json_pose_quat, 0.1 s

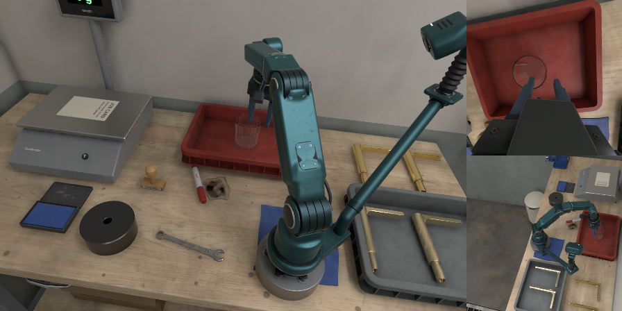R 339 -190 126, 12 -9 -99, -86 -51 -6, 40. Camera -168 326 641, 56 -48 -68, -61 -79 5
{"arm": {"position": [0.339, -0.190, 0.126], "rotation": [0.009, 0.866, -0.495, 0.076], "gripper": 0.040}}

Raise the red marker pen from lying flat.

{"arm": {"position": [0.342, -0.136, 0.153], "rotation": [0.014, 0.893, -0.444, 0.078]}}
